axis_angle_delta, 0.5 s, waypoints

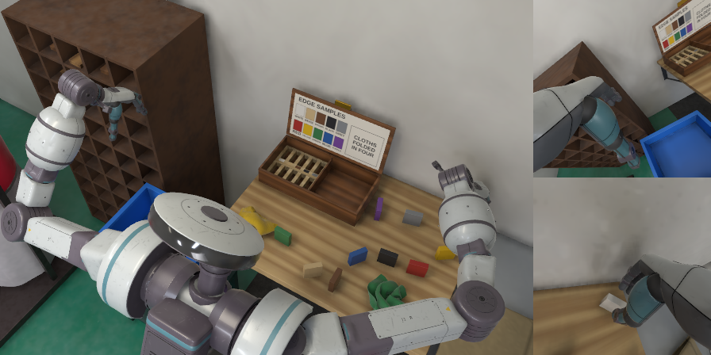R 921 -438 95, 1 1 -100, 77 -64 0, 46, tips 21 25 153, 30 91 155, 6 91 154. L 481 610 336, 0 0 -100, -100 0 0, 119, tips 21 14 152, 30 -130 154, 6 -130 154. Base. Camera -326 -427 1524, 54 34 -77, 52 -85 -1

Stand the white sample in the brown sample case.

right position: 0.3 -0.2 -3.1; rotation: -0.24 -0.94 -0.26 0.2; gripper: 4.6; thumb: 0.0 0.0 0.0; index: 0.0 0.0 0.0; middle: 0.0 0.0 0.0
left position: 0.0 0.0 0.0
base: 0.0 0.0 0.0
